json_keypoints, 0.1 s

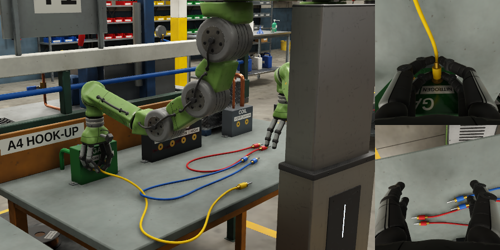R 319 -330 93, 0 0 -100, 0 100 0, 126, tips 18 -74 147, 18 74 147, -18 74 147, -18 -74 147. L 571 328 60, 0 0 -100, -9 100 0, 3, tips 19 7 145, 18 -12 145, -18 -14 146, -18 13 145. Base. Camera -849 1053 609, 76 -60 -25, -62 -79 0
{"right": {"points": [319.0, -329.8, 213.2, 318.8, -402.8, 93.2, 318.8, -256.7, 93.2], "thumb": [18.4, -73.8, 146.7], "index": [18.4, 73.7, 146.7], "middle": [-18.4, 73.7, 146.7], "ring": [-18.4, -73.6, 146.7]}, "left": {"points": [570.6, 327.9, 179.5, 570.1, 339.7, 59.6, 572.2, 316.6, 59.5], "thumb": [18.6, 7.4, 145.1], "index": [18.4, -11.8, 145.3], "middle": [-18.4, -14.4, 145.6], "ring": [-18.4, 13.5, 145.5]}, "base": [0.0, 0.0, 0.000]}

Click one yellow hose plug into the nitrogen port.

{"right": {"points": [318.8, -329.9, 213.1, 318.6, -402.8, 93.0, 318.6, -256.7, 93.2]}, "left": {"points": [570.4, 328.0, 180.2, 569.2, 349.2, 60.3, 573.0, 307.4, 60.2], "thumb": [18.6, 21.6, 146.5], "index": [18.4, -21.7, 146.7], "middle": [-18.4, -21.4, 146.6], "ring": [-18.4, 21.7, 146.5]}, "base": [-0.2, 0.0, 0.000]}
